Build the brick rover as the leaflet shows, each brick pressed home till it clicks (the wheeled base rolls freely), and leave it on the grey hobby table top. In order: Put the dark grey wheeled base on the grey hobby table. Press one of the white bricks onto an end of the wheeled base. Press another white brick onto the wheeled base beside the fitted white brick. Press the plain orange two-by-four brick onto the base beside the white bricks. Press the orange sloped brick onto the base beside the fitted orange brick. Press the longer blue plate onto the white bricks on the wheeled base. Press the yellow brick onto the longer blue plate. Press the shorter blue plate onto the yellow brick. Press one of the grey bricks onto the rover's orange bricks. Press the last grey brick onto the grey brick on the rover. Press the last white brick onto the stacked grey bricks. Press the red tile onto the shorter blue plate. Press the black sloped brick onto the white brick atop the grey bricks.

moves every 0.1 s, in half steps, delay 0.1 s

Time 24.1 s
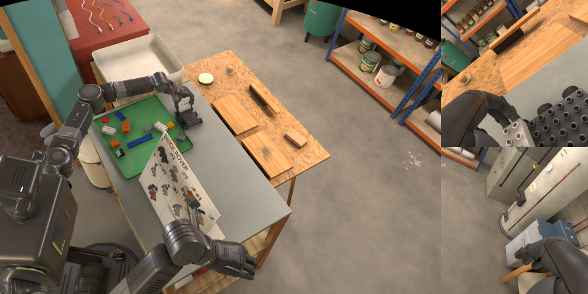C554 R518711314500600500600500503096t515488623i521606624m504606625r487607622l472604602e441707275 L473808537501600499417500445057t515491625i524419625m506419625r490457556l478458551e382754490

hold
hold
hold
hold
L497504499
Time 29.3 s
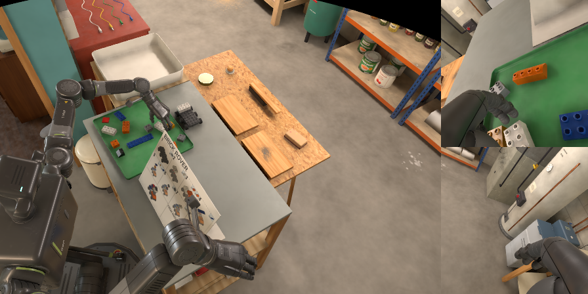C554 R518711314500600500600500503096t515488623i521606624m504606625r487607622l472604602e441707275 L445815508500600500417500556078t515499624i524407625m506407625r490459566l478461560e362748489

hold
hold
L499496498
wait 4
L501496497
hold
hold
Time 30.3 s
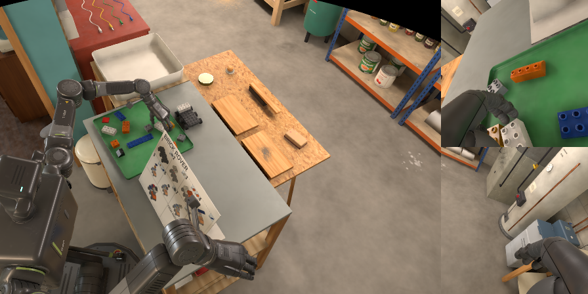C554 R518711314500600500600500503096t515488623i521606624m504606625r487607622l472604602e441707275 L446816508500600500417500556078t515499624i524407625m506407625r490459566l478461560e362748490

hold
Lt500495500i500503500m500503500
Lt500493500i500505500m500505500
Li500505500m500505500
Lt500494500i500505500m500505500
Lt500494500i500505500m500505500
Li500505500m500505500
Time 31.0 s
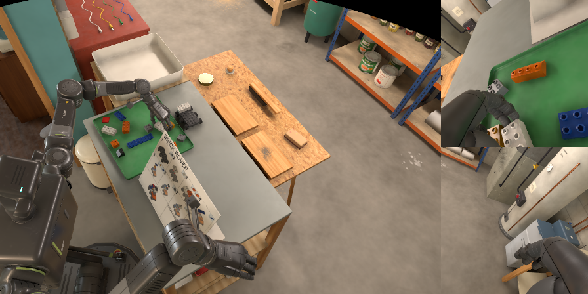C554 R518711314500600500600500503096t515488623i521606624m504606625r487607622l472604602e441707275 L446816508500600500417500556065t515493624i524413625m506412625r490459566l478461560e362748490

Lt499500500i500501500m500505500
Lt500483499i500508500m500507499r500500499l501500499
Lt502465493i499516499m500515497r500500497l501500497
Lt504451485i498523496m500521494
L499494498i498523496m500522494r500500497
L500476500t505453485i498526496m499524494r500500497l501500498
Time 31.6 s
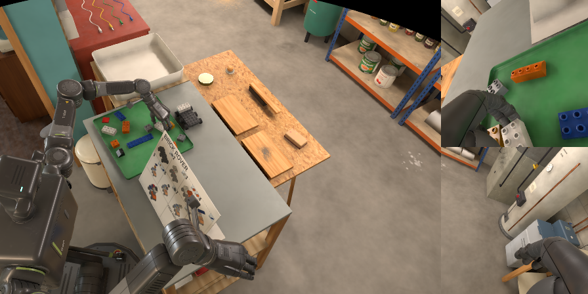C554 R518711314500600500600500503096t515488623i521606624m504606625r487607622l472604602e441707275 L446816508500600500417500556057t515488624i524416625m506416625r490460563l479461557e362748490

L503454501500496500500l501500498e494504500
L522442513500476500500r500500497l500500498
L544444526502452499500t504453484r500500497l500500498
L564460540502432499500
L572474544500424500500r500499497l500499498
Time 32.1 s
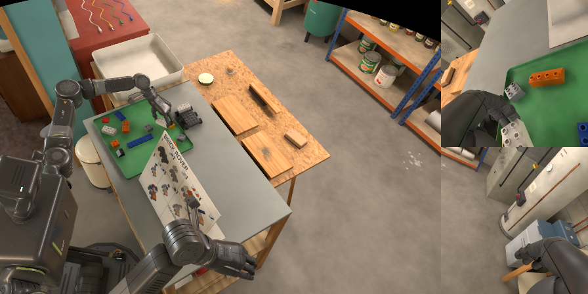C554 R518711314500600500600500503096t515488623i521606624m504606625r487607622l472604602e441707275 L449807511500600500410500543057t516488624i524416625m506416625r490460560l479461554e361749490

L575484547500420500500
L575486547502418499500
L575488547502418499500r500499499l500499499
L574488545501420497500
L564492540502432499500
